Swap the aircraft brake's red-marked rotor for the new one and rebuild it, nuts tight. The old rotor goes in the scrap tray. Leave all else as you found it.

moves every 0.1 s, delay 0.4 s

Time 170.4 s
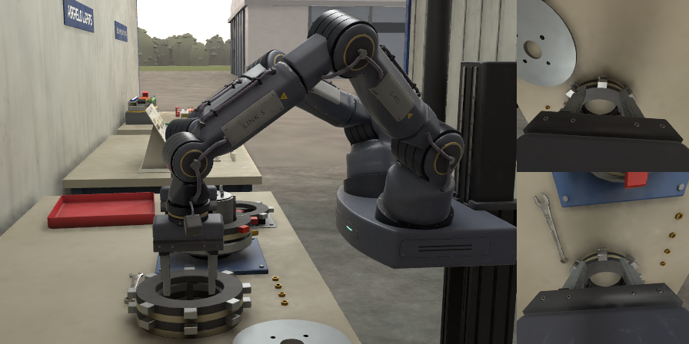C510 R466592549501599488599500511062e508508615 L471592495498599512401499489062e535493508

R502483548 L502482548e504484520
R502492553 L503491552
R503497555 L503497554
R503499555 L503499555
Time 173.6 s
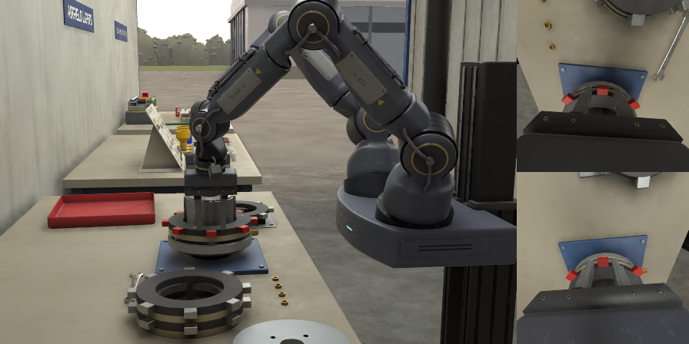C510 R469592633502599488599500511033e518481673 L474592579499599512401501489047e527481543

R502499489 L500499511
R503499488 L500499511
hold
hold
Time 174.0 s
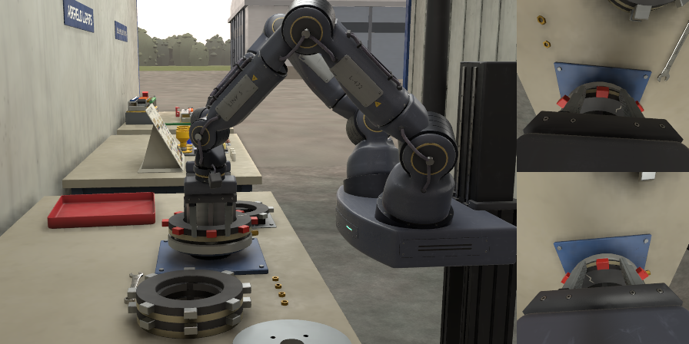C510 R469595631502599488599500511062e515483671 L474595581499599512401501490063e524483545

R503493488 L500492511
R503485488 L500485511
R502474489 L499474512
R502467489 L499466512
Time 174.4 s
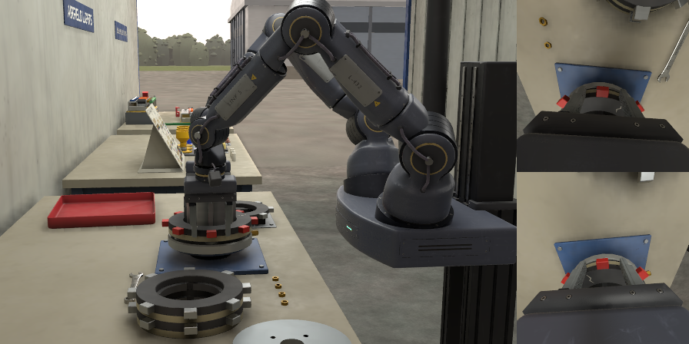C510 R469595631501600490599500510062e515483669 L474595581500600509401501490062e524483546

R502463488 L499462511
R502463488 L499463511
R499463489 L496462512
R492464489 L489463512
